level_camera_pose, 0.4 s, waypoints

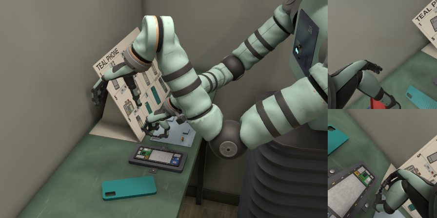R -19 651 919, 1 100 1, -96 1 27, 11, tips 15 22 91, 14 54 92, 6 37 54. L -106 411 729, 0 100 0, 99 0 -11, 81, tips 13 10 103, 18 -89 104, 3 -90 105. Base. Camera 695, 1 51 86, 100 -1 0
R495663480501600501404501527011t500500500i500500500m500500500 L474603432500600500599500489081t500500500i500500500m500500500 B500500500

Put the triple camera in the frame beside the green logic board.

R484666465500600500404500527000t500506498i501493497 L473603432500600500599500489081
